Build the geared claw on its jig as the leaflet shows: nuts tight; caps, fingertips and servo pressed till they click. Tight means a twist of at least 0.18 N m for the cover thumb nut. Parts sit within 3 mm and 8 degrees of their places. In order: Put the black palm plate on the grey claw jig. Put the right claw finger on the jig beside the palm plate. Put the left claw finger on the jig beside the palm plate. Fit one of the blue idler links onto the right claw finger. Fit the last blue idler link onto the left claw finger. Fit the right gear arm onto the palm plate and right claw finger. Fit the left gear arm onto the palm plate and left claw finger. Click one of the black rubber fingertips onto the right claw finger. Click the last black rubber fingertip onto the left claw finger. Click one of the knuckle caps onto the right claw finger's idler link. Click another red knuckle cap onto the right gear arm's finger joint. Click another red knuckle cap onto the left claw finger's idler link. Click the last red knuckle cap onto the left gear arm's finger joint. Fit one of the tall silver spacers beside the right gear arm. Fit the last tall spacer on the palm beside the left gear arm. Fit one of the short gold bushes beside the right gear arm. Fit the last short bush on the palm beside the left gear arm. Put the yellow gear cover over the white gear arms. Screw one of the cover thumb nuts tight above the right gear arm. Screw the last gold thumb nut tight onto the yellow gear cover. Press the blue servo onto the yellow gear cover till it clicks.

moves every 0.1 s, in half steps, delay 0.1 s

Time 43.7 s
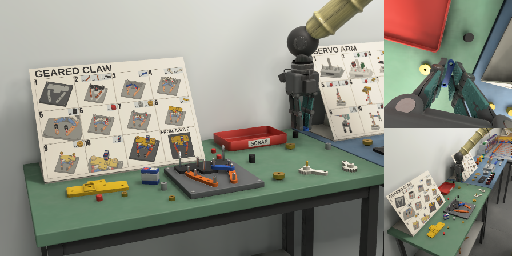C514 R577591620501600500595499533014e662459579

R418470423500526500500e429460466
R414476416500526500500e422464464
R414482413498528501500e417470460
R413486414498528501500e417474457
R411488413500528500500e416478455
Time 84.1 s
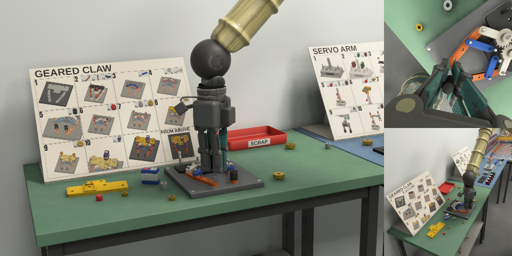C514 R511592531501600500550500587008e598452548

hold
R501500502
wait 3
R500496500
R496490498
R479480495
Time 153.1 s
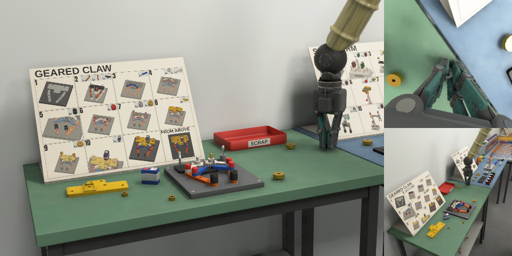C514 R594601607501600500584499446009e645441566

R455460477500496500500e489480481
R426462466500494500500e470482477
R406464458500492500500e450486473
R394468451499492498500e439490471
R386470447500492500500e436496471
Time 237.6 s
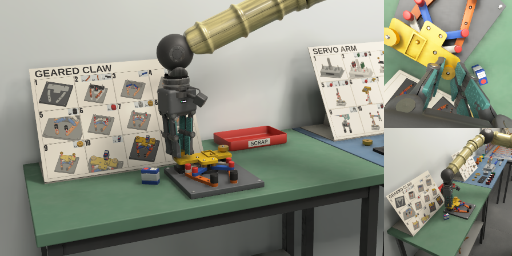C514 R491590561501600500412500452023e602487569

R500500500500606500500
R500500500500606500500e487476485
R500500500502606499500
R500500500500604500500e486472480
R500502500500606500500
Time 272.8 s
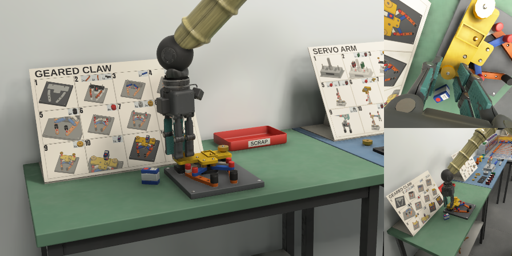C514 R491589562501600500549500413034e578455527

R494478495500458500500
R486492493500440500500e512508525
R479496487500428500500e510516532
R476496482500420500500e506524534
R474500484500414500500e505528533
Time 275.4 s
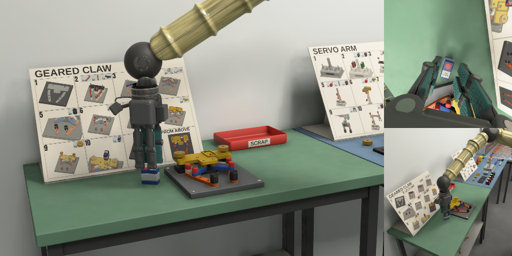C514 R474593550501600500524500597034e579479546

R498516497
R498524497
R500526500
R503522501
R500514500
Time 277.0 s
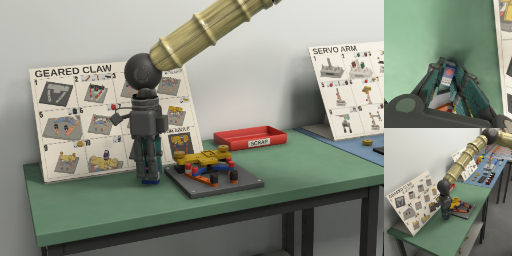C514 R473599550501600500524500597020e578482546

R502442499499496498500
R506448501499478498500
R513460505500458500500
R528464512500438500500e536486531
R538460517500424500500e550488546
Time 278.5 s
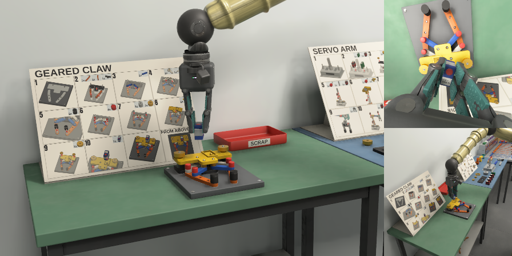C514 R505577564501600500400501501020e616475574

R517524508499458498500e515520514
R507518503500472500500e503516508
R503516501502486499500e499510503
R502518499
R499514498500500500500
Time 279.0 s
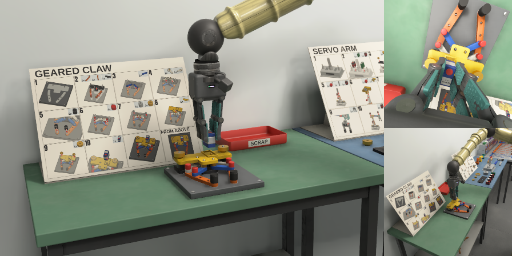C514 R510583566501600500406501466020e620480577

R499508498
hold
hold
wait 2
R500500500
R502502499500498500500
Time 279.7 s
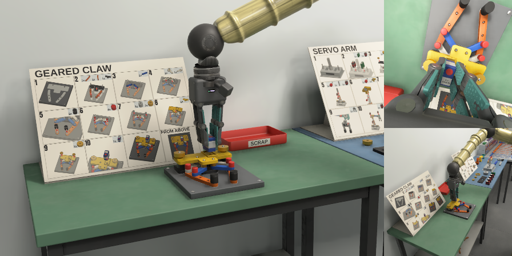C514 R510585566501600500406501466020e619481577

R501506497
R501508497500498500500
R501510497
R500510500
R500508500
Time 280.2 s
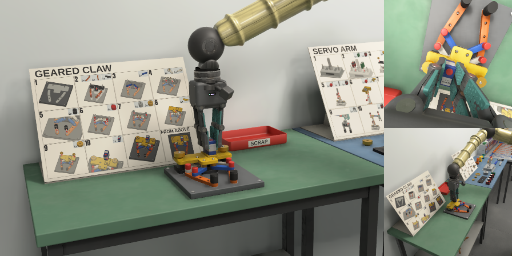C514 R510587566501600500406501465020e619482577

R500498500
hold
hold
hold
hold
hold
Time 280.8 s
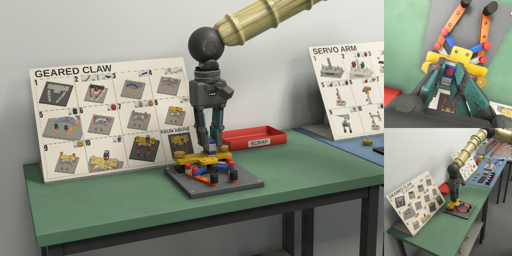C514 R510587566501600500406501465020e619481577

R498500501
R498502501
R497502499
R499502498
R501502497
hold
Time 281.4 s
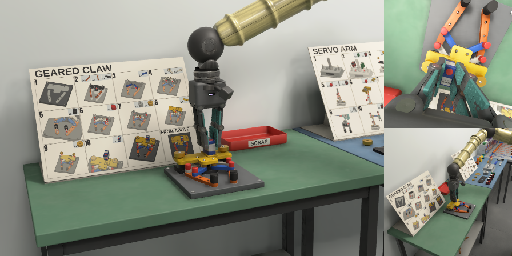C514 R510587566501600500406501465020e619482577

R502502496
R503502498
R503500501
hold
R501500502
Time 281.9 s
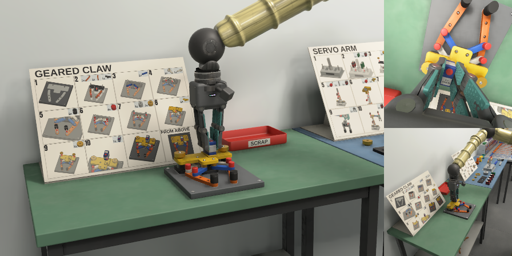C514 R510588566501600500406501465020e619482577

R499500503
hold
R498500501
R499500498
hold
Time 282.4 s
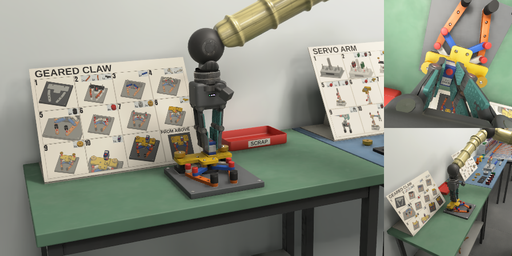C514 R510588566501600500406501465020e619482577

hold
R502502499
R502506499
R500512500
R499516498
R500520500
R500524500
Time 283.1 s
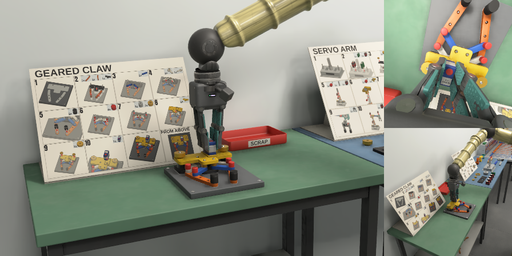C514 R510588566501600500406501465020e618482577

R502526499
hold
R498502501
hold
hold
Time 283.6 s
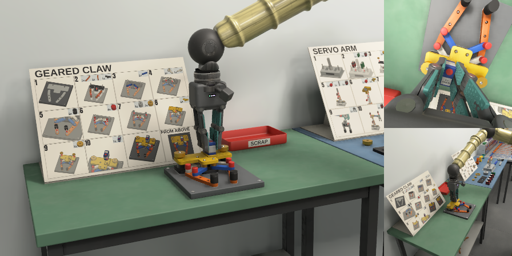C514 R510588566501600499406501465020e618482577

hold
R500502500
hold
R502502499500500500510
R502502499500500500508
hold
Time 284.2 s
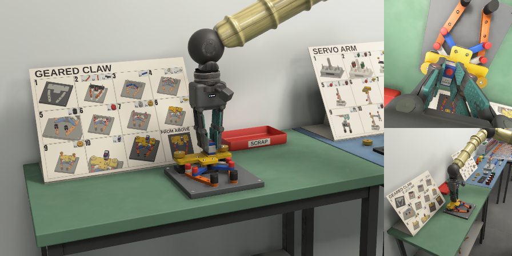C514 R510588566501600500406501465023e618481577

hold
hold
hold
R499488498
R499476498
R500466500
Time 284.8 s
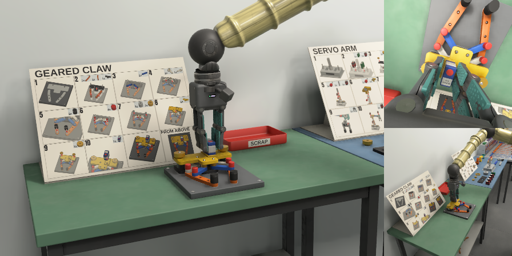C514 R510588566501600500406501465028e619481577

R502458499500500500532
R502442496e516476499
R502426492e517470496
R504422485e517464493
R509428474e516462492
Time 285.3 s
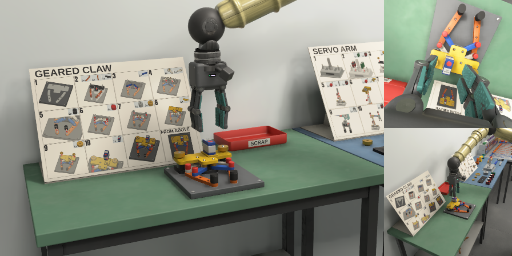C514 R510574565501600500406500465060e622474576

R514440464e516464492
R517454454e513468491
R518472452e510476493
R516486455
R508494473
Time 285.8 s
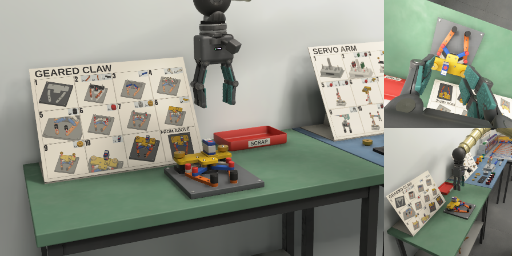C514 R515559554501600500406500465060e627464574

hold
hold
R500502500
hold
hold
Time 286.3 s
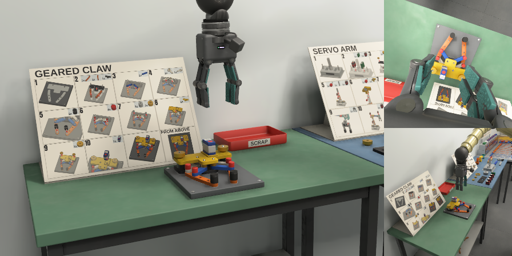C514 R515559552501600500406501465060e627464574

hold
hold
hold
hold
hold
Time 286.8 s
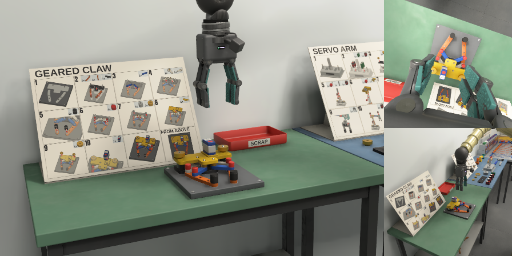C514 R515559552501600500406501465060e627464574

hold
hold
hold
hold
hold
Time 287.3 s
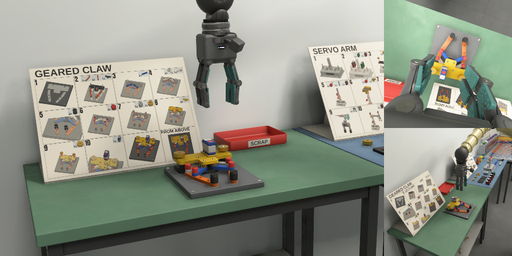C514 R515559552501600500406501465060e627464574

done
